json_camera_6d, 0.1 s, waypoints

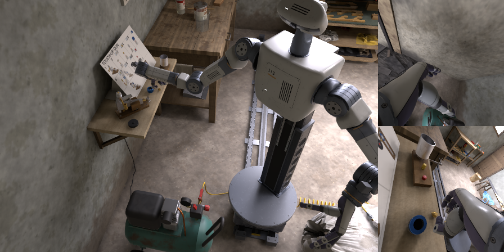R -182 -242 1826, 4 67 74, 74 -52 43, 14, tips 17 26 107, 17 67 108, 6 43 74, -10 40 66, -21 39 59. L 357 295 882, -86 26 43, -16 -95 25, 96, tips 15 12 123, 21 -106 124, 4 -106 125, -13 -107 122, -28 -104 102. Base. Camera 1215, -3 -67 -74
{"right": {"position": [-0.182, -0.242, 1.826], "rotation": [-0.673, -0.531, 0.515, 0.739, -0.518, 0.431], "gripper": 0.014, "thumb": [0.017, 0.026, 0.107], "index": [0.017, 0.067, 0.108], "middle": [0.006, 0.043, 0.074], "ring": [-0.010, 0.040, 0.066], "little": [-0.021, 0.039, 0.059]}, "left": {"position": [0.357, 0.295, 0.882], "rotation": [-0.478, -0.144, -0.866, -0.164, -0.955, 0.249], "gripper": 0.096, "thumb": [0.015, 0.012, 0.123], "index": [0.021, -0.106, 0.124], "middle": [0.004, -0.106, 0.125], "ring": [-0.013, -0.107, 0.122], "little": [-0.028, -0.104, 0.102]}, "base": [0.000, 0.000, 0.000]}

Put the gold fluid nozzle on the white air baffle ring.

{"right": {"position": [-0.181, -0.221, 1.850], "rotation": [-0.675, -0.532, 0.511, 0.737, -0.521, 0.431], "gripper": 0.015, "thumb": [0.018, 0.026, 0.106], "index": [0.017, 0.068, 0.108], "middle": [0.006, 0.044, 0.073], "ring": [-0.010, 0.040, 0.066], "little": [-0.021, 0.039, 0.060]}, "left": {"position": [0.358, 0.295, 0.881], "rotation": [-0.480, -0.142, -0.866, -0.171, -0.953, 0.251], "gripper": 0.096, "thumb": [0.015, 0.012, 0.123], "index": [0.021, -0.106, 0.124], "middle": [0.004, -0.106, 0.125], "ring": [-0.013, -0.107, 0.122], "little": [-0.028, -0.104, 0.102]}, "base": [0.000, 0.000, 0.000]}
